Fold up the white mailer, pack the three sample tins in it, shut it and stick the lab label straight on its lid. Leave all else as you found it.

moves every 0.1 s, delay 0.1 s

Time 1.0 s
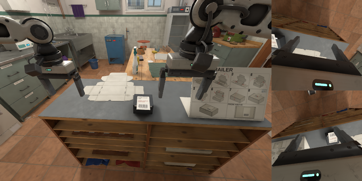C536 R532549313500600499400500506110e597506282 L429560329500600500400500506110e387498271 E504536

hold
R500497500 L500497500
R500490500e500491500 L500490500e500491500
R500483500e500483500 L500483500e500482500
R500482500e500480500 L500482500e500480500
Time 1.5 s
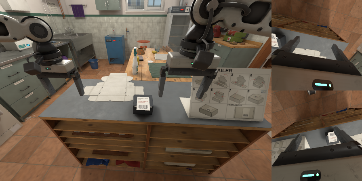C536 R532549313500600499400500506110e596507282 L429559329500600500400500506110e387499271 E504536

R500487500e500485500 L500486500e500485501
R500493500e500492500 L500493500e500492501
hold
hold
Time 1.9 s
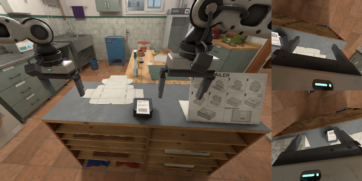C536 R532550313500600499400500506110e597506282 L429560329500600500400500506110e387498271 E504536

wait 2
B500500501
B500500506
B501500514
B502500522
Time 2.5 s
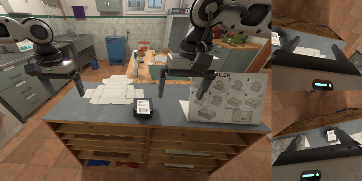C536 R532549313500600499400500506110e596506282 L429560329500600500400500506110e387497271 E504536

B502500530
R499500500 L499500500 B502500537
R499500500 B503500544
B503500550
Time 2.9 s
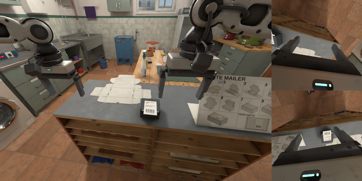C536 R532549313500600499400500506110e595506285 L429560329500600500400500506110e386498269 E504536

B503500556
B504500561
L499500499 B505501566
R499500500 B505501571
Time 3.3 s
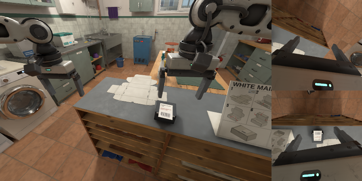C536 R532549313500600499400500506110e594506286 L429560329500600500400500506110e385498268 E504536

B504500575
B504500577
B505500579
B506500581
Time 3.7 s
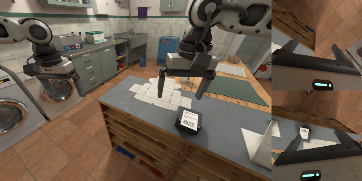C536 R532549313500600499400500506110e596506283 L429560329500600500400500506110e387498271 E504536

B506501582
B505501582
B505500581
B505500579
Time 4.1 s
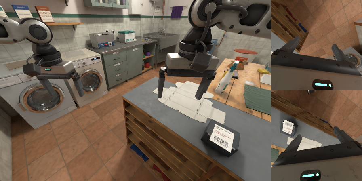C536 R532549313500600499400500506110e594506286 L429560329500600500400500506110e385498268 E504536

B505500577
B504501574
B504501570
B504500566
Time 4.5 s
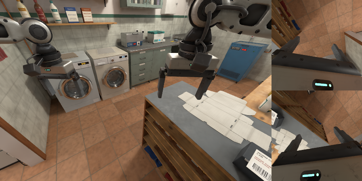C536 R532549313500600499400500506110e596506282 L429560329500600500400500506110e387498271 E504536

B504500561
B504500556
B503500550
B503500543
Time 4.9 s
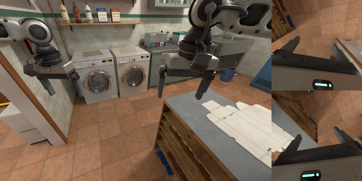C536 R532549313500600499400500506110e596506283 L429560329500600500400500506110e387498271 E504536

R501500500 L501500500 B502500536
B502500529
R501500500 B501500522
B501500514
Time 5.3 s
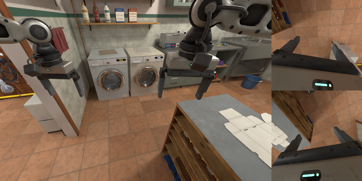C536 R532549313500600499400500506110e596506283 L429560329500600500400500506110e387498271 E504536

L501500501 B501500506
R501500500 B506500501
L501500500 B519500500
B534500500
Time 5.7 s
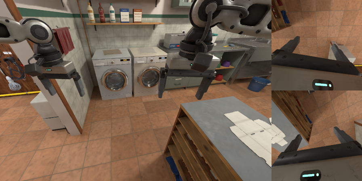C536 R532549313500600500400500506110e597506283 L429560330500600500400500506110e387498272 E504536

B546500500
B553500500
B556500500
B554500500
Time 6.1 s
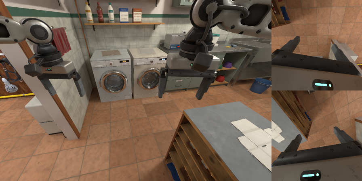C536 R532549313500600500400500506110e597506286 L429560329500600500400500506110e387497274 E504536

B548500500
B537500500
B523500500
hold
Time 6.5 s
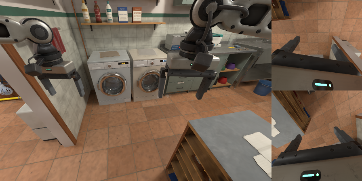C536 R532550313500600499400500506110e596506282 L429560329500600499400500506110e387497271 E504536

B500500496
B500500488
B502500479
B504500471
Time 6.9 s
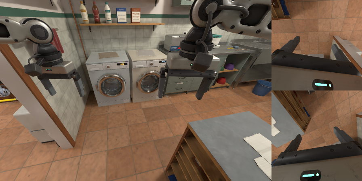C536 R532549313500600500400500506110e597506283 L429560329500600500400500506110e387498272 E504536

R501500500 L501500501 B506500463
B507500456
B508500450
B508500444
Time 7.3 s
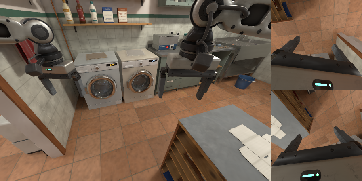C536 R532549313500600500400500506110e597506282 L430560330500600500400500506110e387497272 E504536

B509499438
R501500499 B509499432
B510499428
L501500500 B510499425
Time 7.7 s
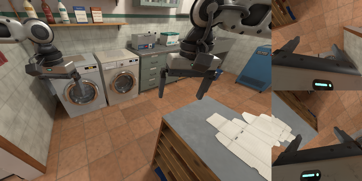C536 R533549313500600500400500506110e597506282 L430560330500600500400500506110e387497272 E504536

B511499422
B511500420
B511500419
B511499419
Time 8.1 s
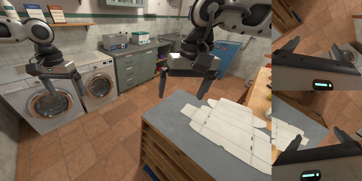C536 R533549313500600500400500506110e597506282 L430560330500600500400500506110e387497272 E504536

B511499419
B511499421
B510499423
B510499426
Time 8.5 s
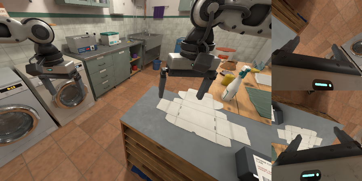C536 R533549313500600500400500506110e597506282 L430560330500600500400500506110e387497272 E504536

B510499430
B509500435
B508500440
B507500445
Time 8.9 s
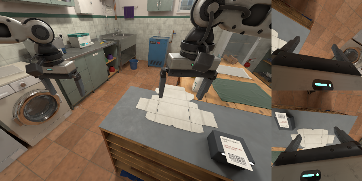C536 R533549313500600499400500506110e597506282 L430560330500600500400500506110e387497272 E504536

B507499452
B506499459
R499500500 L499500500 B505500466
B503500474
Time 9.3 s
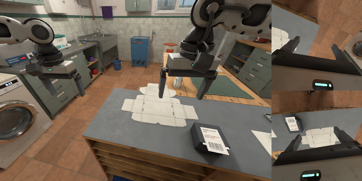C536 R533549313500600499400500506110e597506281 L430560330500600500400500506110e388497273 E504536

B502500482
R499500500 L499500499 B501500490
hold
hold
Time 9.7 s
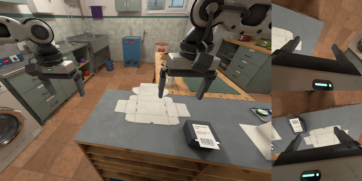C536 R532549313500600500400500506110e596506282 L429560329500600500400500506110e387497271 E504536

R500500500
hold
hold
hold
E494505
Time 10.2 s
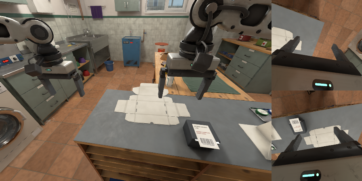C536 R532549313500600499400500506110e597506282 L429560329500600500400500506110e387497271 E504536

E475519
E454535
E445541
E457532
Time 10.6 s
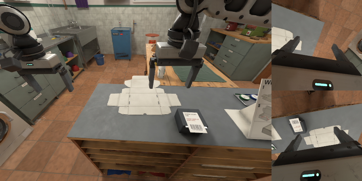C541 R522548317500600499400500494110e589504295 L418558322500600500400500494110e383496259 E497541

hold
hold
hold
hold
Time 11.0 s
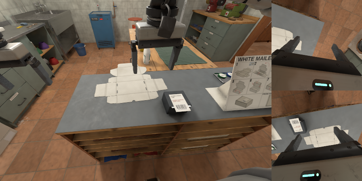C546 R512546321500600500401500483110e581502306 L408556313500600500402500482110e380494247 E490546

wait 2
R496505501496512507500 L496496496502488489500
R492509503492523514500 L492492492504477478500
R489510503489528517500 L490490490505473473500
R488508503488529517500 L491489492505473472500
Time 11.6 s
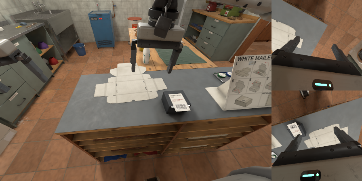C546 R510548321489599494401489500110e584506306 L406555311516599504407516466110e376498240 E490546

R487506503486529516500 L490490495504474471500
R486504503484529516500e515513494 L489492496503475470500
R486502504482529516500e515512493 L488494497503476470500
R486500505480530516500 L489495499502478470500
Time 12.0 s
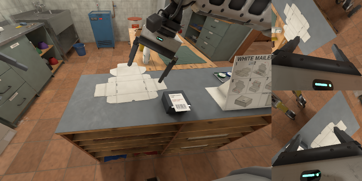C546 R503551323457589484420471553110e593514303 L401550308555579527450557435110e368520220 E490546

R485497507478530515500 L490498501502480469500
R485495508477529515500 L490501503502482469500
R486493510475529515500 L492504506501485470500
R487492510474527515500 L496506508501488472500
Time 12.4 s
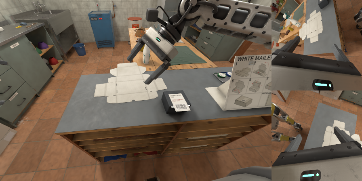C546 R498550326433573483454479586110e597519301 L397549309572551546496570429110e369531213 E490546

R491493510480520512500 L499506508501492480500
R495495508486513508500 L501505507501495487500
R496496506488510506500 L502503506501497490500
R496496506489510505500 L501504505500497491500
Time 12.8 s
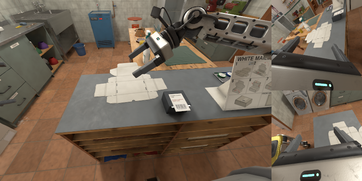C546 R493547330416553487488506599110e600524299 L396552312578524558530567432110e369536210 E490546

R496496507489510505500 L500504506500497491500e501512503
R496495509485513508500e503502497 L505505509501498489500e503525505
R495493513479517510500 L510506514502499487500e504530511
R496493516476518511500 L513508518502499486500e507536514
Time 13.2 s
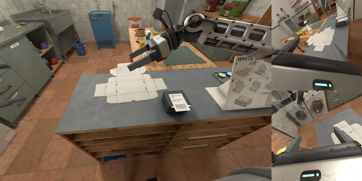C546 R491544334409542493505527596110e602525298 L398554316579511561543562434110e370544213 E490546

R497493521472520513500 L518510522502500486500e514550520
R498493525467523515500 L526513526502501487500e522558527
R501496528465524516500 L535515530501502490500e529557534
R504499527468522516500 L538515530500503493500e530546535
